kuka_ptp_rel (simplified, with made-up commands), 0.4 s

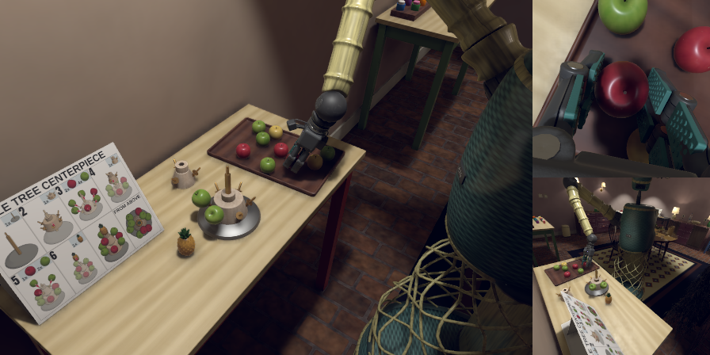R joints 132 31 20 134 55 40 115, 606 -223 61, 38 -4 -92, -12 -99 0, 44. Torso joints 636. Camera 514 808 866, 13 -75 -65, -98 -20 3

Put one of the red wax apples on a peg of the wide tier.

PTP_REL {A1 -1.72, A2 1.83, A3 8.82, A4 4.68, A5 -10.33, A6 10.64, A7 15.78}
GRIP(34.4)
